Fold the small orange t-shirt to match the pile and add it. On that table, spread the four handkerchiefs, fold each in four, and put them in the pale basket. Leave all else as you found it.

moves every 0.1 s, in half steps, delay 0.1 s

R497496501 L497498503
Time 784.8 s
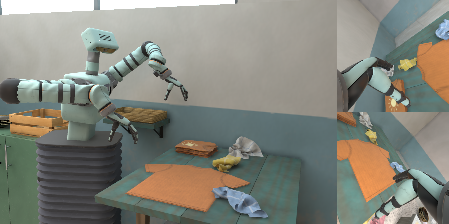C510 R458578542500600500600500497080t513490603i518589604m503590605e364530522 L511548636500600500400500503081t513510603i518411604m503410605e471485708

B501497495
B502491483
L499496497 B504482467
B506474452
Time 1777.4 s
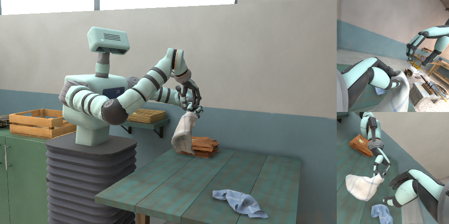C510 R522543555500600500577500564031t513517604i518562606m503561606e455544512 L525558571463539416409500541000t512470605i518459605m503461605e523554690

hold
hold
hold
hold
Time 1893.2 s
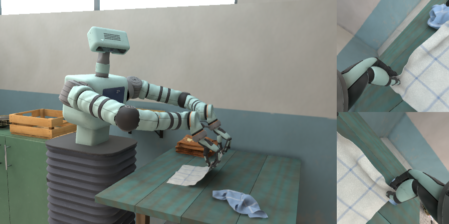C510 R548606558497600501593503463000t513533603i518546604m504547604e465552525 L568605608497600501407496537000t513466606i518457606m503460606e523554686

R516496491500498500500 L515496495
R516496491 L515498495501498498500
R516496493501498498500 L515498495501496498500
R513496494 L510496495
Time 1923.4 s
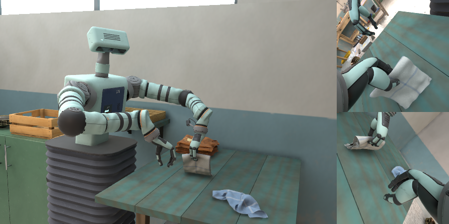C510 R500601547500600500600500498017t513525605i518554605m503554605e423550495 L534607593511597522540475588000t513466603i518454604m504454604e525550673

R517488479500494500500 L510456525490496505500
R518490477498494499500 L510452525490496505500
R518490475500494500500 L508444524492494505500
R520490476500494500500 L508438523492494505500
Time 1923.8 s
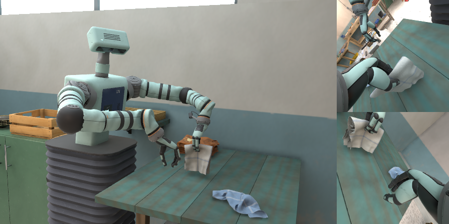C510 R505599541500600500600500503017t513525605i518554605m503554605e423548495 L536597598507599515538484591000t513466603i518454604m504454604e526546681

R519490478 L509436521492494503500
R516490481501496498500 L505436519492492503500
R513490484501494498500 L506436517492488503500
R509492488498496499500 L505436515495480502500
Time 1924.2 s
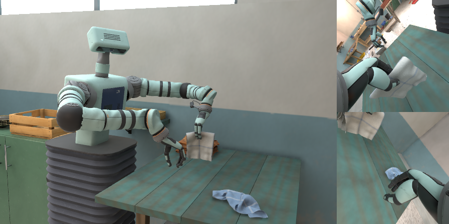C510 R509598536500600501600500507017t513525605i518554605m503554605e423547495 L538583601503600509531490594000t513466603i518454604m504454604e525539688

R506494490 L503436514497472501500
R505494491 L503436514497468501500
R505494493500498500500 L504436512498468499500
R505496493 L502436511500468500500
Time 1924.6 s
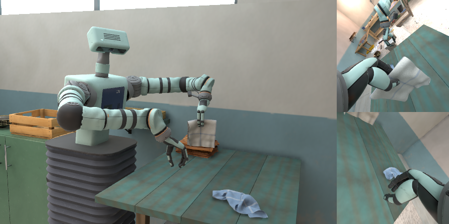C510 R511597534500600500600500508017t513525605i518554605m503554605e423546495 L540569604502600507509492599000t513466603i518454604m504454604e524530694

R505496493 L502436511499470502500
R504494495500498500500 L503434510497470501500
R502494494 L503432510498468499500
R501496496 L501434509498468499500
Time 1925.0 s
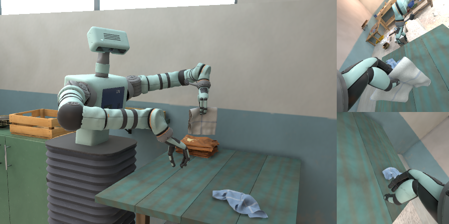C510 R512597532500600500600500509017t513525605i518554605m503554605e424546495 L540555606499600506484494599000t513466603i518454604m504454604e522521697

R501496498500498500500 L500436506498470499500
L500446504500476500500
L499460504500484500500
L499478504498492499500
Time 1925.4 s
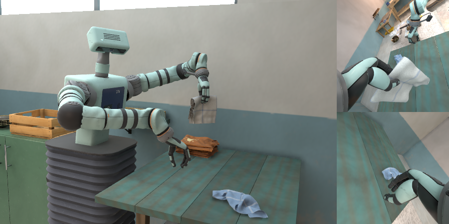C510 R512597532500600500600500510017t513525605i518554605m503554605e424546495 L541544607498600505466494594000t513466603i518454604m504454604e520514697

hold
hold
hold
hold
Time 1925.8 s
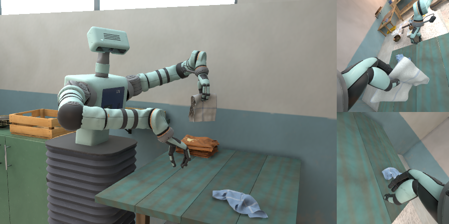C510 R512597532500600500600500510017t513525605i518554605m503554605e424546495 L541543607498600505465495594000t513466603i518454604m504454604e519513697

B500500501
B498499507
B496496517
B494493529
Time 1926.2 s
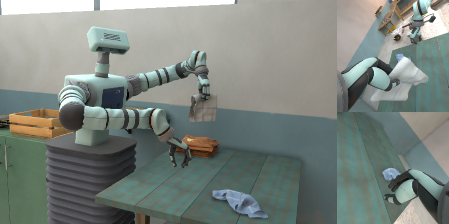C510 R514597534500600500599500512017t513525605i518554605m503554605e426546495 L541543610498600505463495593000t513466603i518454604m504454604e517513700

B491491540
B489489549
L496496500 B488487558
B486486565
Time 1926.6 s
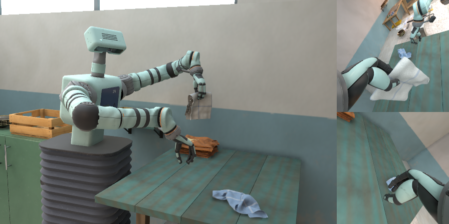C510 R520597548500600500596500527017t513525605i518554605m503554605e440546495 L535543627498600504450495586000t513466603i518454604m504454604e499513712

B485485570
B484483574
R498496499 B484483576
B484483575
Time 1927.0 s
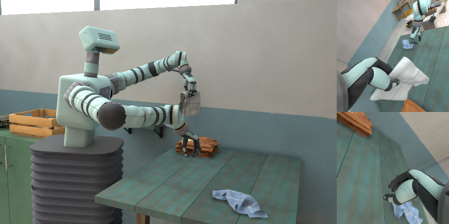C510 R527597570500600500588500548017t513525605i518554605m503554605e460546501 L524543650497600504431495573000t513467603i518454604m504454604e469513725

B484483573
B485484570
B486486564
B488487557
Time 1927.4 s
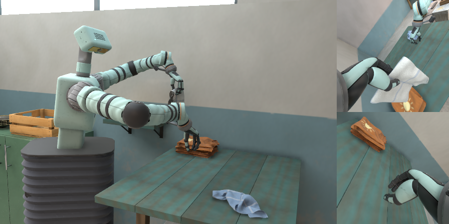C510 R528597591500600500575500566017t513525605i518554605m503554605e477546510 L507543669496600503417495556000t513467603i518454604m504454604e438513730

B490489548
B491492539
B493494528
B496496516
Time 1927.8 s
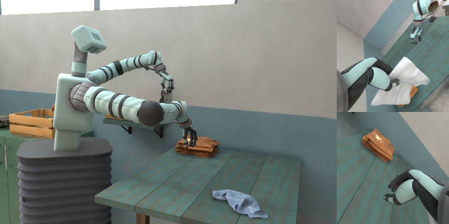C510 R526597604500600500567500575017t513525605i518554605m503554605e486546517 L496543678496600502411495545000t513467603i518454604m504454604e420513731

hold
hold
hold
hold
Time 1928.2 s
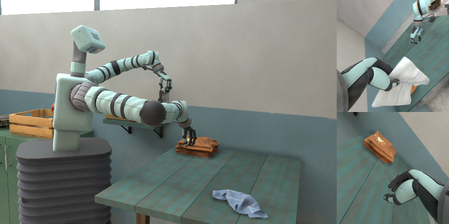C510 R526597605500600500566500575017t513525605i518554605m503554605e487546517 L496543679495600502411495544000t513467603i518454604m504454604e418513730

hold
hold
hold
hold
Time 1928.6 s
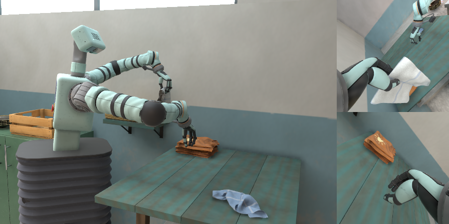C510 R526597605500600500566500575017t513525605i518554605m503554605e487546517 L495543679496600503411495545000t513467603i518454604m504454604e418513730

hold
hold
hold
hold
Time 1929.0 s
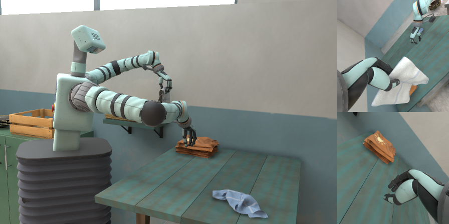C510 R526597605500600500566500575017t513525605i518554605m503554605e487546517 L496543679496600502411495545000t513467603i518454604m504454604e418513730

hold
L492496516
L485494537
L478492556500498500500
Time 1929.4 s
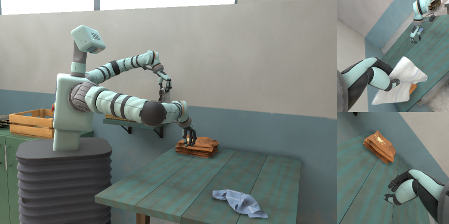C510 R526597605500600500566500575017t513525605i518554605m503554605e487546517 L494543683496600503411495545000t513467603i518454604m504454604e415514732

L472492571
L470492576499498502500
L469492574
L468494571502498501500
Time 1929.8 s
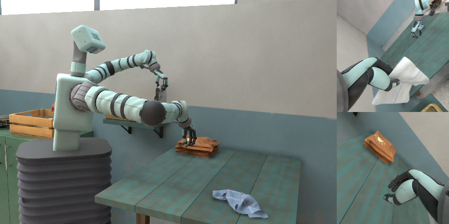C510 R526597605500600500566500575017t513525605i518554605m503554605e487546517 L488541699495600502410495543000t513467603i518454604m504454604e405515737

L467494569
L465492563502498501500
L462494560501496503500
L459496555
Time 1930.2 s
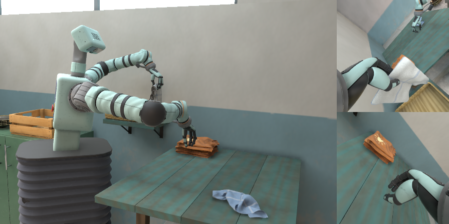C510 R526597605500600500566500575017t513525605i518554605m503554605e487546517 L481541714494600503409494541000t513467603i518454604m504454604e394515739

L457496550
L455496545501498503500
L452496541
L447498542501500503500
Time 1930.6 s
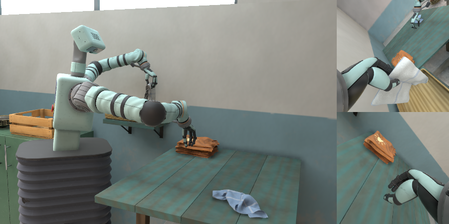C510 R526597605500600500566500575017t513525605i518554605m503554605e487546517 L471541725493600503409493540000t513467603i518454604m504454604e383515740

L445498543503500503500
L440498543502500505500
L438498543
L439498541503500503500
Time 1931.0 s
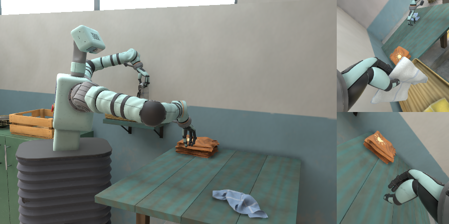C510 R526597605500600500566500575017t513525605i518554605m503554605e487546517 L458541735491600504409491540000t513467603i518454604m504454604e371513738

L439498541502500505500
L440500539
L441500537503500503500
L441500535502500505500
